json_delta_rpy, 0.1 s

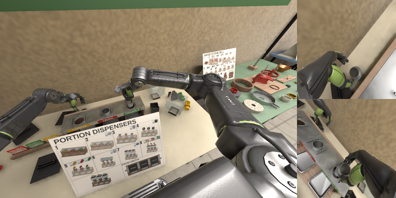R 537 -77 197, 0 1 -100, 94 35 0, 39, tips 14 19 124, 24 73 125, 7 73 125, -10 43 56, -22 42 51. L 674 237 111, 0 0 -100, -94 34 0, 59, tips 15 -10 125, 24 -84 125, 6 -84 126, -10 -40 66, -22 -39 60. Base. Head -21 45. Camera 100 -29 615, 66 -26 -71, -37 -93 0

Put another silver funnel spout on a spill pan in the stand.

{"right": {"position": {"x": -0.4, "y": -0.8, "z": -9.6}, "grip": 0.26}, "left": {"grip": 0.61}}
